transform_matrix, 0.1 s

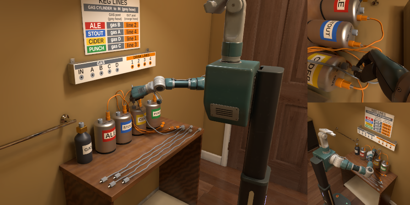R 689 -279 241, 67 -44 -60, 56 83 2, 5, tips 16 32 124, 16 60 125, 7 45 63, -10 43 55, -22 42 51. Base. Camera -152 961 727, 46 -83 -32, -87 -49 1
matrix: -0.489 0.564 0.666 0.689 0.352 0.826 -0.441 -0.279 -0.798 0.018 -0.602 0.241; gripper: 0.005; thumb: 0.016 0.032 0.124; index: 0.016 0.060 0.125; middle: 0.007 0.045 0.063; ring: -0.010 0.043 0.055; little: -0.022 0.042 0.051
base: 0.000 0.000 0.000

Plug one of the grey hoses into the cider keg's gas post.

matrix: -0.489 0.564 0.665 0.688 0.352 0.826 -0.441 -0.280 -0.798 0.019 -0.602 0.238; gripper: 0.000; thumb: 0.019 0.051 0.117; index: 0.019 0.044 0.118
